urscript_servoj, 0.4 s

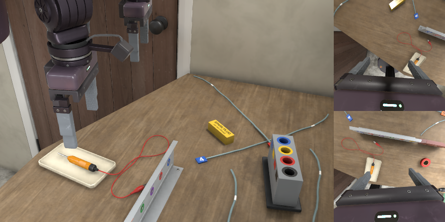R joints -38 134 40 111 -70 28 144, 458 -274 227, 0 0 -100, 0 -100 0, 110. L joints 123 13 -115 88 -75 33 161, 504 48 243, -1 1 -100, -2 -100 -1, 110. Torso joints 765. Base. Camera 669 -773 578, -10 84 -53, 99 12 0
servoj([-0.6557, 2.3335, 0.6896, 1.9319, -1.2295, 0.4932, 2.5086]) # right
rq_move(0) # right
servoj([2.1486, 0.2338, -2.0112, 1.5401, -1.3081, 0.5720, 2.8066]) # left
rq_move(0) # left
set_torso([0.765])
set_base([0.000, 0.000, 0.0000])

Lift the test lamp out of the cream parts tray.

servoj([-0.6579, 2.3351, 0.6897, 1.9303, -1.2283, 0.4928, 2.5089]) # right
servoj([2.1252, 0.0822, -1.9930, 1.5581, -1.2483, 0.6081, 2.8591]) # left
rq_move(93) # left
set_base([0.000, 0.000, -0.0002])
